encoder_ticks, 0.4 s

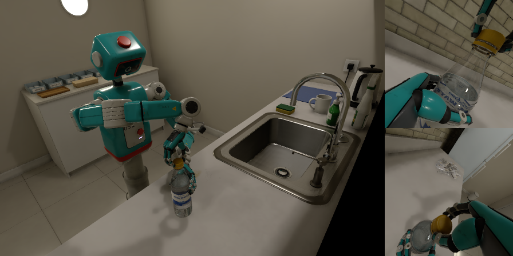R joints 113 0 -107 62 91 -117 160, 394 -53 214, 22 -5 -97, -22 -98 0, 25, tips 11 11 82, 16 46 83, 4 47 82, -6 28 37, -15 28 34. L joints 30 22 -52 103 -12 -25 132, 394 -50 116, 29 -95 -14, -96 -30 0, 55, tips 10 2 83, 14 -64 83, 2 -63 84, -8 -64 81, -19 -63 71. Torso joints 434. Camera 800 -386 617, -62 61 -49, 72 69 -6
3335,2050,836,2759,3084,722,3873,25,11,11,82,16,46,83,4,47,82,-6,28,37,-15,28,34,2388,2304,1458,3217,1907,1762,3546,55,10,2,83,14,-64,83,2,-63,84,-8,-64,81,-19,-63,71,434

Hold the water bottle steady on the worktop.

3334,2051,836,2760,3083,723,3874,24,11,10,82,16,47,83,4,47,82,-6,28,37,-14,27,34,2390,2305,1457,3219,1909,1759,3546,40,15,-44,73,13,-38,83,3,-52,83,-7,-56,81,-19,-62,71,434
